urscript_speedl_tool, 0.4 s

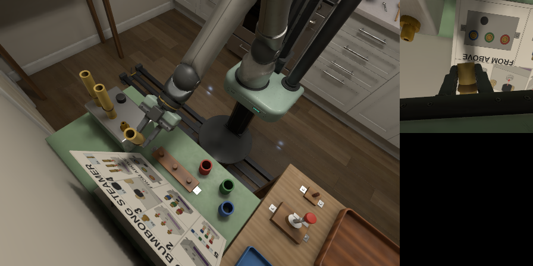R -112 545 276, -55 62 -56, 79 18 -58, 29. Camera 713, 10 87 49, 99 -11 0

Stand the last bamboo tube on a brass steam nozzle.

speedl(in_tool([0.027, -0.216, -0.083, 0.44, -0.49, 0.71]), a=5)
rq_move(254)
